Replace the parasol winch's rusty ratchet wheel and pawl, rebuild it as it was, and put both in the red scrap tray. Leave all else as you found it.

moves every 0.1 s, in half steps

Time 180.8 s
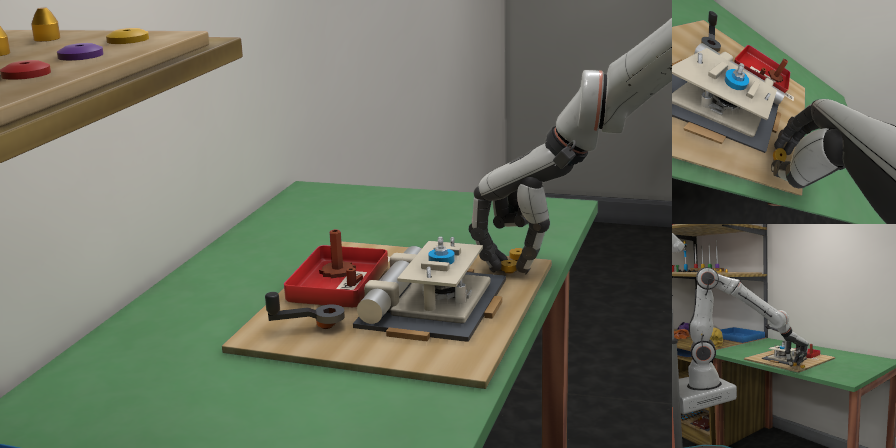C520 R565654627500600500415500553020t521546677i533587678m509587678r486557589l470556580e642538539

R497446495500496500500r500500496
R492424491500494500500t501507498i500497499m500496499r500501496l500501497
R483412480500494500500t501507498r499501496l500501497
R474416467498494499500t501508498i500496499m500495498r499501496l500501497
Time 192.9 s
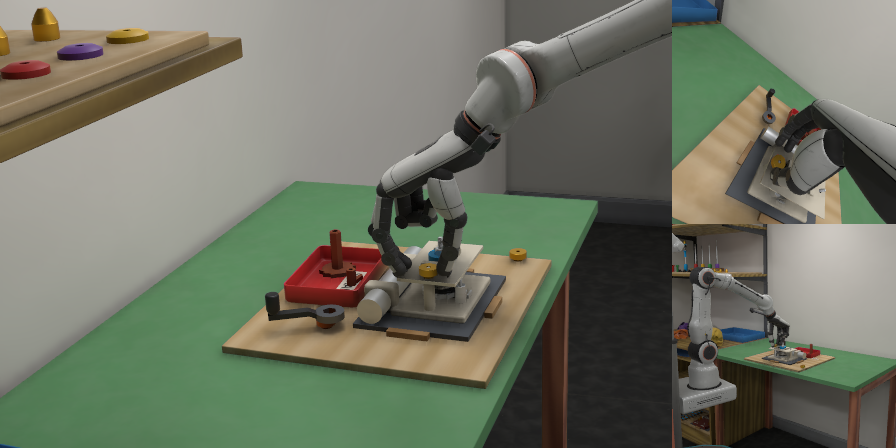C520 R526638588500600500407500537040t519532677i534593678m509593678r486557593l470556584e643537533

R469498478t505508500
R473498484t503511499
R499498483t501511499
R524498482t500507499
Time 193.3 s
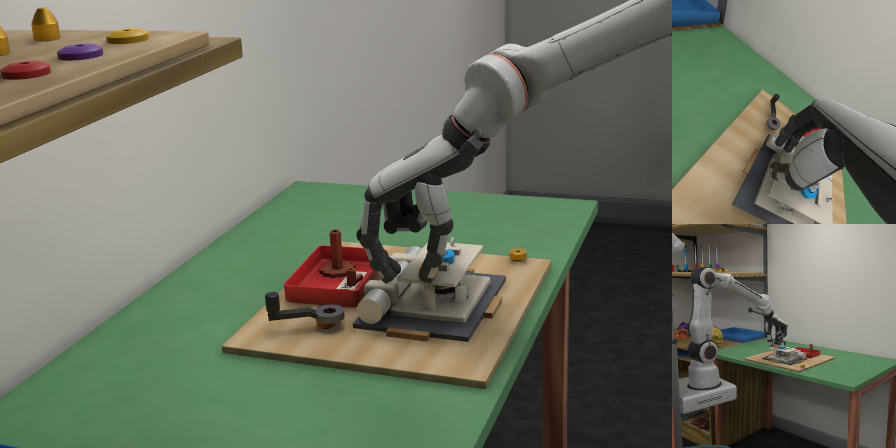C520 R524638584500600500407500538030t523542677i534593678m509593678r486557593l470556584e642537534

R544498507t499500500
R548498535t498497500
R524498545t498496500
R495500538
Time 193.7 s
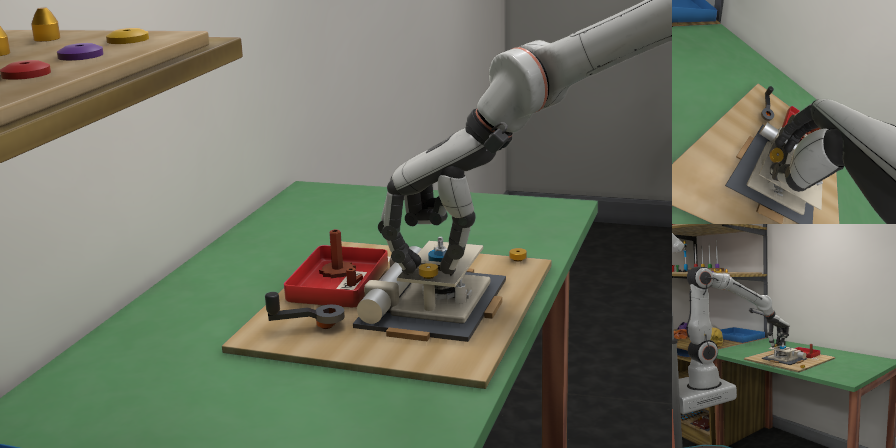C520 R531637590499600500407499538032t522540677i534593678m509593678r486557593l470556584e646537532

R484500512
R485498487
R481498473
R472498473t503504500
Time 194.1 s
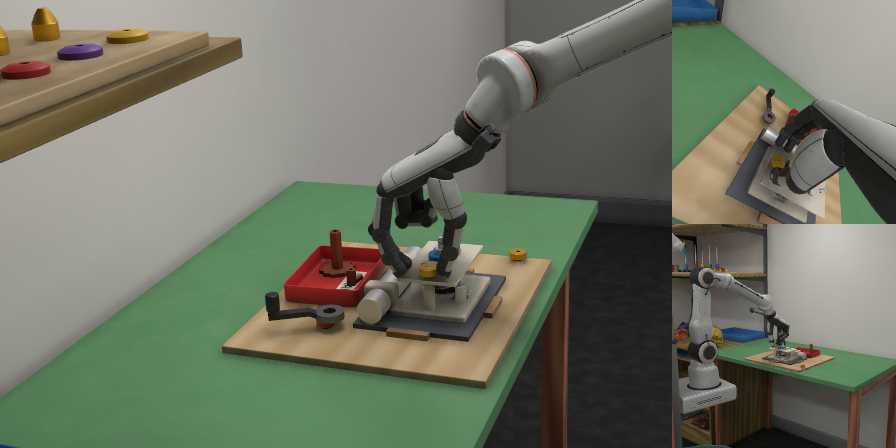C520 R527638588500600500407500537040t518532677i534593678m509593678r486557593l470556584e643537533

R469498478t504508499
R473498486t504511498
R499498483t501511498
R526498483t500507499
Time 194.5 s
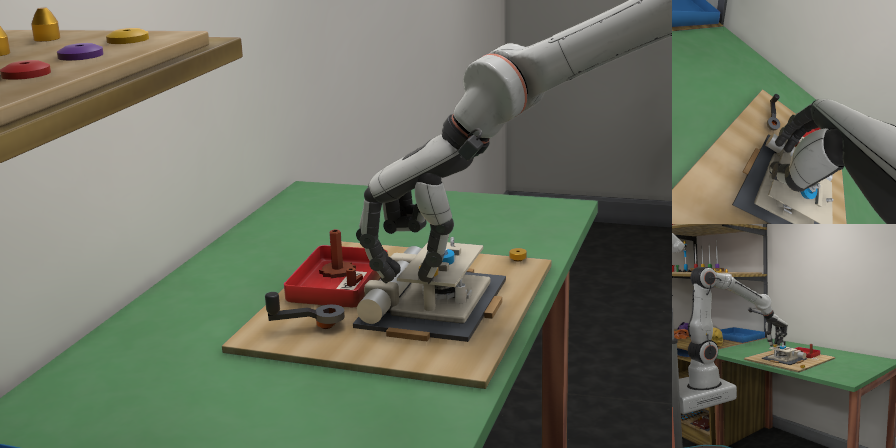C520 R524638584500600500407500537030t523542676i534593678m509593678r486557593l470556584e642537534

R544498507t499500500
R548498537t498497501
R524500547t498496501
R495500538
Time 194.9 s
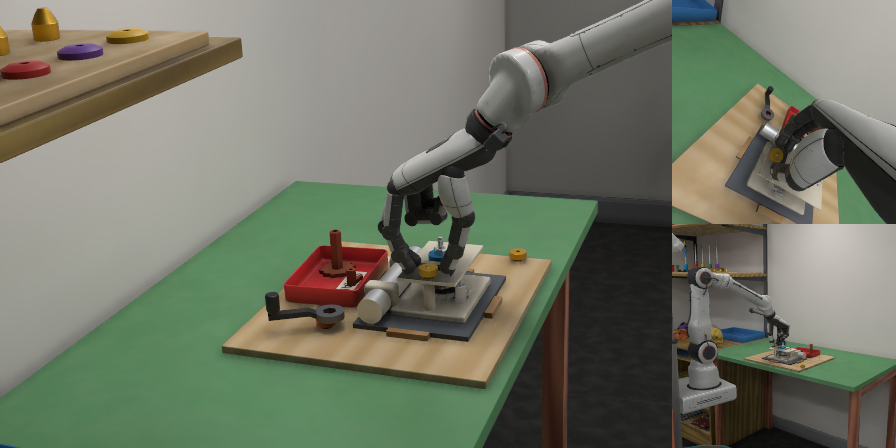C520 R531638590499600500407499538032t522540677i534593678m509593678r486557593l470556584e646537532

R485500510
R486498485
R481498473
R473498471t504504499
